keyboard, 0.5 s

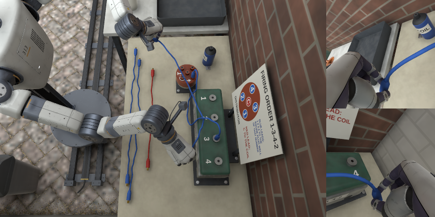R 60 835 137, 14 99 -8, 67 -15 -73, 4, tips 16 33 124, 16 59 125, 7 45 62, -10 43 56, -22 42 51. L -63 822 651, -3 98 18, -76 10 -64, 4, tips 15 -33 124, 16 -59 125, 7 -45 63, -10 -43 56, -22 -42 51. Base. Camera 1031, -3 93 36, 100 3 0

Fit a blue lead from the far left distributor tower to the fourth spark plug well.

R> d24 r21 s10 i8 e4 l8 x4 L> d43 r8 s22 k11 q3 l10 x4
